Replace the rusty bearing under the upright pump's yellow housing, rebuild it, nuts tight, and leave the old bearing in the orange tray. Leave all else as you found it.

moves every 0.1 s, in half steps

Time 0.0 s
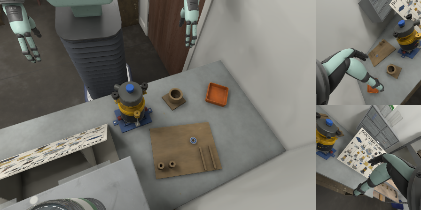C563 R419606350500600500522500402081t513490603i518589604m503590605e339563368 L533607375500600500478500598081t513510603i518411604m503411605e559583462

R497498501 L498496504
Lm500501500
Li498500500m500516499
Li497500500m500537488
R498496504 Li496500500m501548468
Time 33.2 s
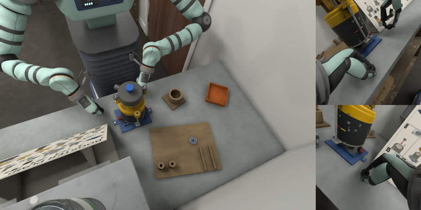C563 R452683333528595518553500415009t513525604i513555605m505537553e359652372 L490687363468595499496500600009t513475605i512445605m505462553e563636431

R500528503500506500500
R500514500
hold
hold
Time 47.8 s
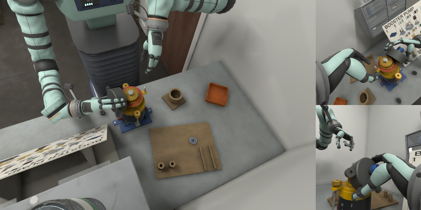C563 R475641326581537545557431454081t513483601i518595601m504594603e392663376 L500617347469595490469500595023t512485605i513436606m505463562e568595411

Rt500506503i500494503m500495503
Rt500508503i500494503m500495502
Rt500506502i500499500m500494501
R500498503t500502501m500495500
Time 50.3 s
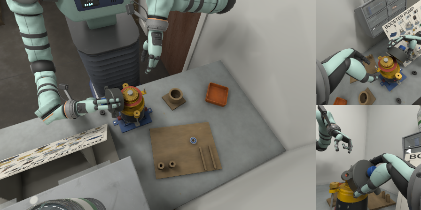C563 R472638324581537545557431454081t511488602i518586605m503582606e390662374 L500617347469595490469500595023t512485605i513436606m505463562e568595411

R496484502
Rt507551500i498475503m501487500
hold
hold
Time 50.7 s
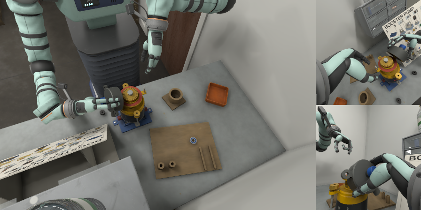C563 R472637324581537545557431454081t514488603i517586605m502581606e389662373 L500617347469595490469500595023t512485605i513436606m505463562e568595411

hold
hold
Rt503551499
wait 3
R491490498
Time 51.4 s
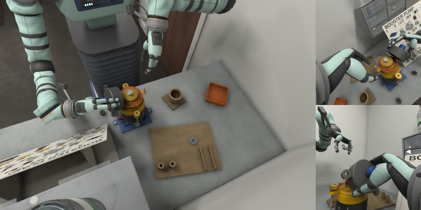C563 R472637324581537545557431454081t514488602i517586605m502581606e389662373 L500617347469595490469500595023t512485605i513436606m505463562e568595411

R480484493t502552499i499476503
R471478488
R464480488
R448486495
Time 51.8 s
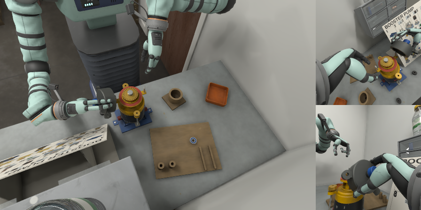C563 R465634321581537545557431454081t511488602i517587605m502582606e386660371 L500617347469595490469500595023t512485605i513436606m505463562e568595411

R431494505499500502500
R423512514497508513500
R426532521498516526500e435502541
R430550522498518532500
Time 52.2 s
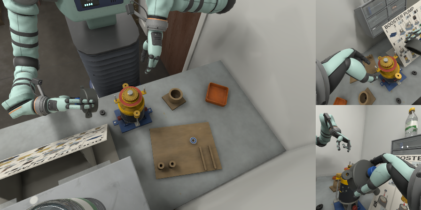C563 R448641324579548538561439450081t511488602i517587605m502582606e373661377 L499617347469595490469500595023t512485605i513436606m505463562e568595411

R436562521498518532500
R444570520498520532500t505552499i499477503
R451574518498520532500
R459576514498518532500e479504550
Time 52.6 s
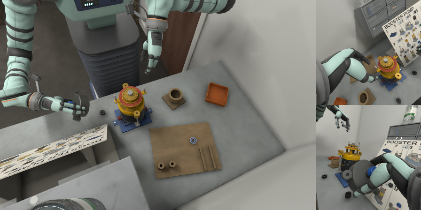C563 R436659327570566526566454441081t511488602i517587605m502582606e361661390 L500617347469595490469500595023t512485605i513436606m505463562e568595411

R469572511498518532500e493506542
R480562510497520533500
R490550507497520533500
R495532506498518532500
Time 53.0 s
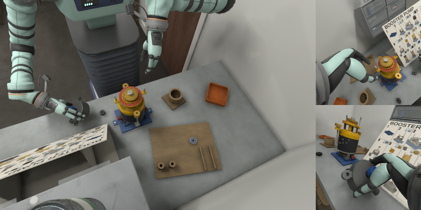C563 R432674328555582516566469431081t511488602i517587605m502582606e360662399 L500617347469595490469500595023t512485605i513436606m505463562e568595411

R499512504498518532500
R502504504497520533500t506553498i499478503e512506497
R505502504497520533500
R505500504498520532500
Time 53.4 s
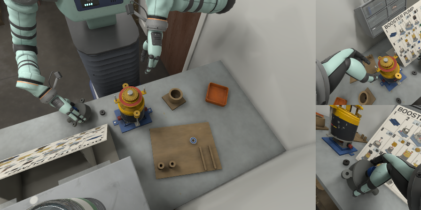C563 R432677328534594508561484422081t513489603i517587605m503582606e362663400 L500617347469595490469500595023t512485605i513436606m505463562e568595411

R505500504498520532500
R505502504497520533500
R503502502497518533500t502552498m502486499e540514488
R503514502498518532500t499540492i500468496m501482497
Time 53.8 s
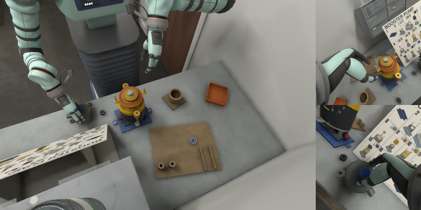C563 R432677328512599503550497414056t517510606i517579607m503577606e369665396 L500617347469595490469500595023t512485605i513436606m505463562e568595411

R503518502498518529500t499539486i500462492m501473495
R502516504498512519500t499532490i500467494m500475496
Rt500523494i500474496m500480497
Rt500517498i500483498m500486498
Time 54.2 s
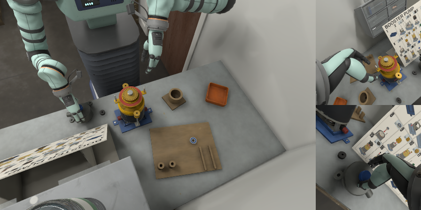C563 R432678328500600503543503410052t512508604i518573606m503571607e376667394 L500617347469595490469500595023t512485605i513436606m505463562e568595411

Rt501514499i500487499m501489498
R498512503497498500500t501510500i500489499m501490498
R498508499505498504500t500509500i500491499m500491498
R502504494514500505500t500508500m500492498
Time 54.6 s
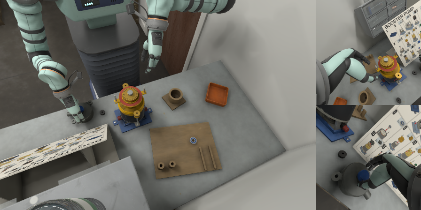C563 R432679327498600507544508410045t513509605i518568605m503565606e378667393 L500617347469595490469500595023t512485605i513436606m505463562e568595411

R505500491518500506500t500505500i499495500
R505504491520500507500i500498500
R503514492518500509500t500498500i500507500m500510500
R504516495518500509500t500496500i500511500m500515500
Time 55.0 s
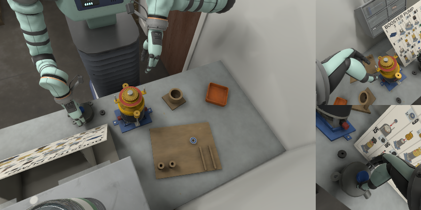C563 R433680326492598520542522412053t512504604i518571605m503569605e384667387 L500617347469595490469500595023t512485605i513436606m505463562e568595411

R501510496514498505500t500497500i499511500m501516500
Ri499505500m500506500
R499498502500500500500i500499500m500499500
R499498504
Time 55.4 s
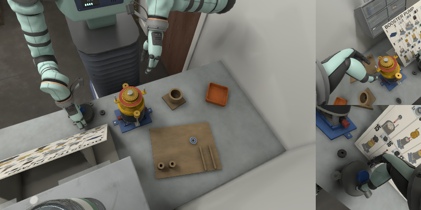C563 R433681325491597524542526413064t513501604i517577605m503578605e387667386 L500617347469595490469500595023t512485605i513436606m505463562e568595411

hold
Rt500502500
hold
R500500500
hold
Rt500502501
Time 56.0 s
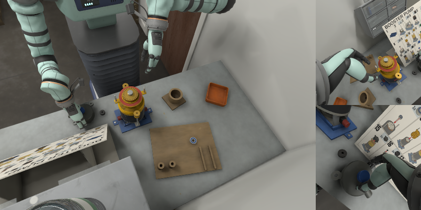C563 R433681325491597524542526413062t513502604i518576605m503576605e387667386 L500617347469595490469500595023t512485605i513436606m505463562e568595411

Rt500503501
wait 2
Rt501495500i500507500m500506500
Rt501493500i500508500m500507500
Rt500492500m500507500
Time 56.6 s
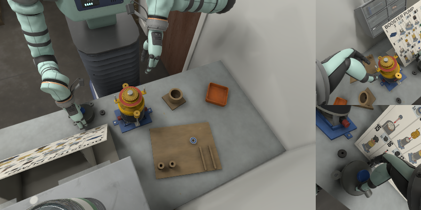C563 R433681325491597524542526413072t513497605i518583606m503582605e387667385 L500617347469595490469500595023t512485605i513436606m505463562e568595411

Rt500494499
Rt500496499
R499494502
R499490502
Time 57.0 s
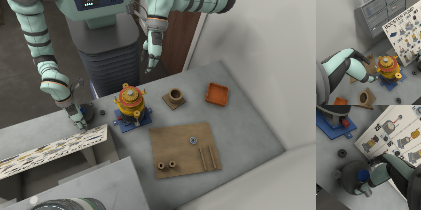C563 R433681325491597524542526413079t513492604i518584605m503584605e387667386 L500617347469595490469500595023t512485605i513436606m505463562e568595411

R499488502t500502500
R496476505492500497500
R496460512480500493500
R493446515470500490500t500501500
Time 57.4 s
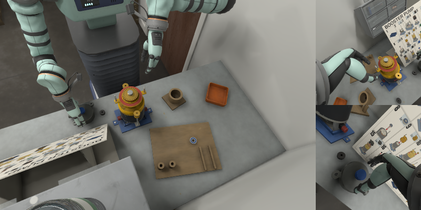C563 R433675326494599514543515411077t513494604i518584605m503584605e385667387 L500617347469595490469500595023t512485605i513436606m505463562e568595411

R492436517469498488500
R495446514476498492500
R498474506488500496500
hold
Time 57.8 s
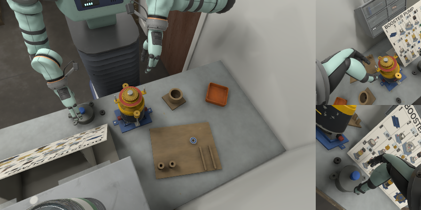C563 R432666328500600499544500410076t513495604i518584605m503584605e381667390 L500617347469595490469500595023t512485605i513436606m505463562e568595411

hold
hold
R501504508500490500500t500495499i500505499m500505500
R505510514500480500500t500490496i500510496m500511497
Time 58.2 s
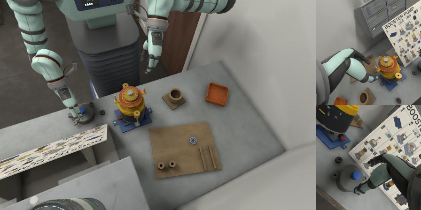C563 R433668329499600500548500412081t513493604i518587605m503586605e380667391 L500617347469595490469500595023t512485605i513436606m505463562e568595411

R507520513501478498500t500489496i500510496m500511497
R506532512501480498500
R504538508500486500500i500504497
R502538504i500504497
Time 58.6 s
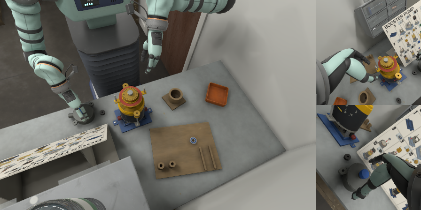C563 R434675330500600500559500419081t513484600i518591603m503595602e374666393 L500617347469595490469500595023t512485605i513436606m505463562e568595411

R499536502
R499532502
R499530502
R499524502
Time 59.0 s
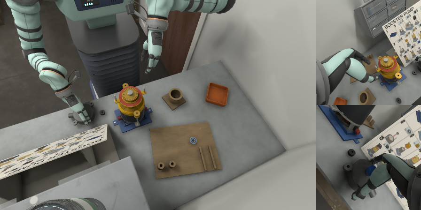C563 R434683330500600500559500419081t513483600i518592603m503595602e372666397 L500617347469595490469500595023t512485605i513436606m505463562e568595411

R500512503i500503498
Ri500503498
Ri500502497
hold
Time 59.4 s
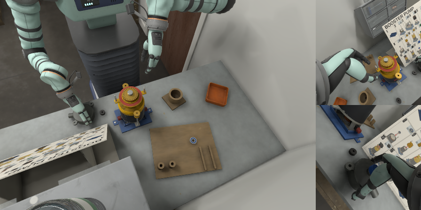C563 R434684331500600500559500419081t513483600i517594602m503595602e371666398 L500617347469595490469500595023t512485605i513436606m505463562e568595411

Rt500504502i500496502m500497502
R499498502t500509504i500501499m500491503
Rt500506502i500502499m500499500
Rt500508503i500496501m500497501
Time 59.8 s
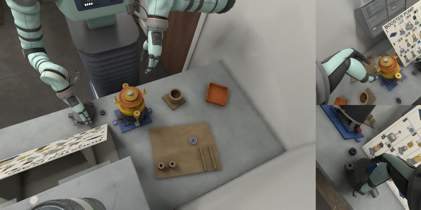C563 R434684330500600500559500419081t513490603i518595602m503591604e371666398 L500617347469595490469500595023t512485605i513436606m505463562e568595411

Rt500512502i500492502m500497500
Rt500518503i500488503m500493501
R496498502500504500500t500519503i500490502
R494498501500514500500t500520504i499487504m500494502
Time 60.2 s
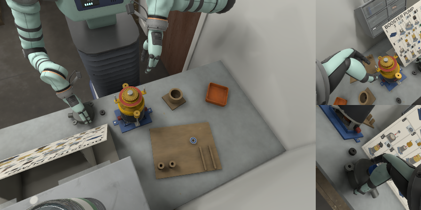C563 R434684331500600500557500418081t513493604i519592603m503586605e372666398 L500617347469595490469500595023t512485605i513436606m505463562e568595411

R492498497500526500500i499487503
R492500497500532500500t501519503i498487503
R492500497502534501500
R490502497502536501500t503521504i498489503m500497500e525506510
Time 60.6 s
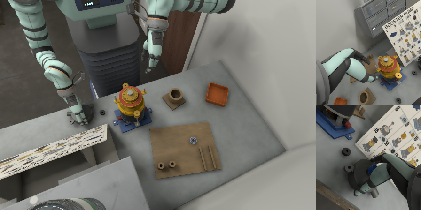C563 R433684330500600500536500407081t511491604i519591603m503586606e378668402 L500617347469595490469500595023t512485605i513436606m505463562e568595411

R490502497500534500500e510502500
R490500497500534500500e506502495
R490500497500534500500t504522504e509502492
R491502495500534500500e512500491
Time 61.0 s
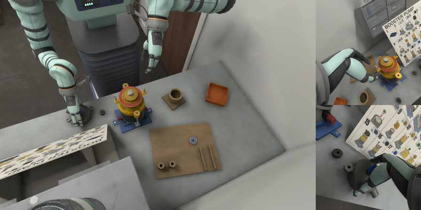C563 R431684329500600500512500401081t513490603i519591603m504586606e380669401 L500617347469595490469500595023t512485605i513436606m505463562e568595411

R492502497500532500500e512500491
R494500501500522500500e509500495
hold
R497502500
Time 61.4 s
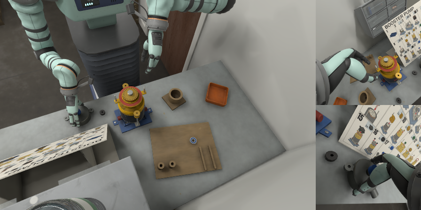C563 R430684329500600500499500400081t514490604i518591603m503586606e381669401 L500617347469595490469500595023t512485605i513436606m505463562e568595411

hold
Rt501516503i498492502m500498500
Rt500505501i499498501m500499500
Rt499499500i500501500m500501500
Rt499499499i501502499m500502500
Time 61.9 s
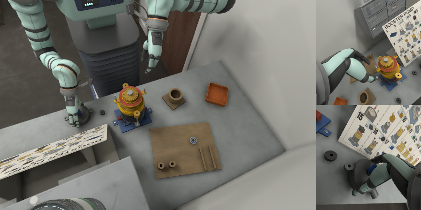C563 R430684328500600500499500400081t515489603i517592603m503586605e381669401 L500617347469595490469500595023t512485605i513436606m505463562e568595411

Rt500498499i501502499m500503500
Rt500498499i500503499m500503500
Rt500495497i500506496m500507497
Rt499495497i500506496m500507497
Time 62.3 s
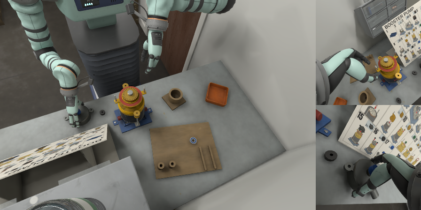C563 R430684328500600500499500400081t514486602i518594602m503590605e381669401 L500617347469595490469500595023t512485605i513436606m505463562e568595411

Rt499497498i500504497
Ri500501499
Ri500500499
Ri500501499
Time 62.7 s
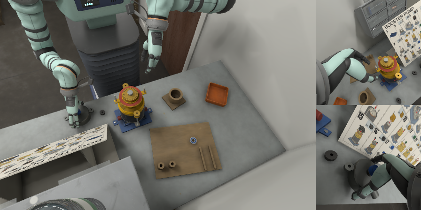C563 R430684328500600500499500400081t513483600i518594602m503595603e381669401 L500617347469595490469500595023t512485605i513436606m505463562e568595411

R499494502i500504497
R499486502t499500500i500505497e503500492
R500472503500496500500i500505496e502498484
R500448500499484502500i500502498e504498475
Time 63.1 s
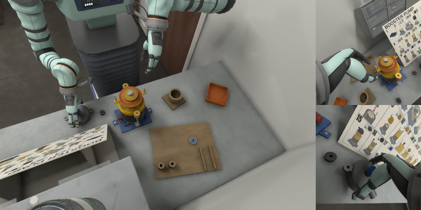C563 R430681329500600500500500400081t513484600i518594602m503595603e381669399 L500617347469595490469500595023t512485605i513436606m505463562e568595411

R500424500500470500500i500501499e507496465
R499406502500464500500e517494452
R499404502500464500500e524492446
R499440502500478500500e518492461
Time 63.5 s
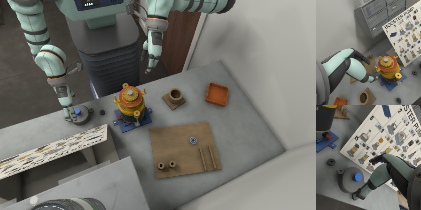C563 R430663328500600500525500403081t512484600i517592603m503595603e385668390 L500617347469595490469500595023t512485605i513436606m505463562e568595411

R499478502i500503498
hold
hold
hold
Ri500502498m500495500
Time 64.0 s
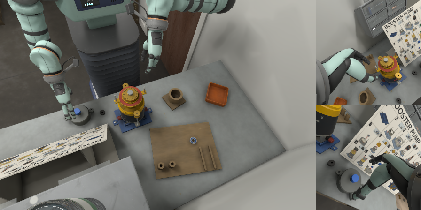C563 R430660328500600500528500404081t512484600i517592603m503595603e385667388 L500617347469595490469500595023t512485605i513436606m505463562e568595411

Rt500502502i498500500m500472498
Rt500504503i496498501m501452483
Rt500506503i496498501m502450466
Rm502468466
